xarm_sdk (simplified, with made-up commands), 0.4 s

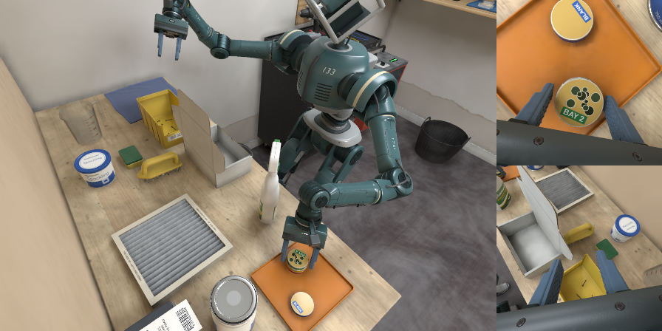R 587 -262 356, 45 56 -70, 89 -37 27, 46. L 551 464 33, 28 25 -93, 66 -75 0, 69. Base. Camera 895 694 772, -41 -59 -70, -84 55 3
right.set_servo_cartesian([587.2, -261.7, 355.7, 158.6, -41.2, 81.9])
right.set_gripper_position(359)
left.set_servo_cartesian([550.8, 464.4, 33.2, -179.7, -22.2, 41.0])
left.set_gripper_position(530)
base.move(0.0, 0.0, 0.0)

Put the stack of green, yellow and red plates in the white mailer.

right.set_servo_cartesian([587.4, -261.7, 355.6, 158.6, -41.2, 81.9])
left.set_servo_cartesian([549.9, 463.0, 25.0, -179.7, -22.3, 41.0])
left.set_gripper_position(531)
base.move(0.1, 0.0, 0.0)
